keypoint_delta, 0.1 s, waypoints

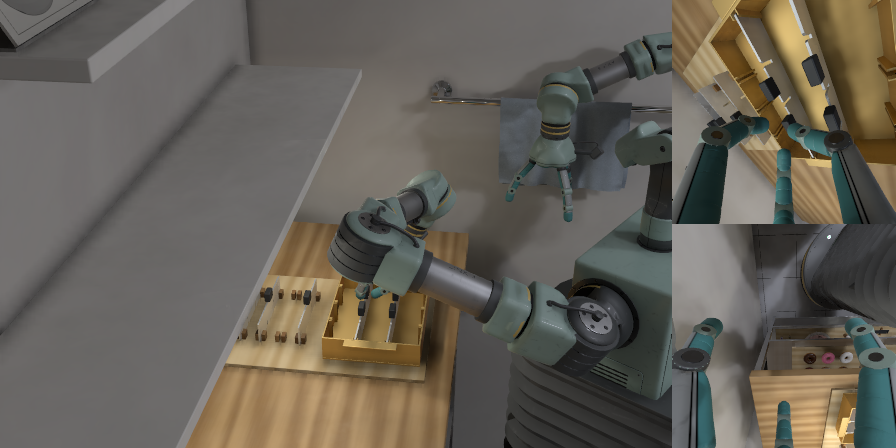R 435 890 1699, 0 100 0, -67 0 -74, 142, tips 0 -82 147, 71 41 147, -71 41 147. L 40 941 1440, -46 88 7, 88 47 -10, 31, tips 0 14 147, 25 -14 146, -24 -14 147. Base. Camera 1911, -1 48 88, 100 3 0

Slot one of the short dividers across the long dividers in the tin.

R500500500 L429499522513504496504504502t500500500i500500500m499500501 B500500500
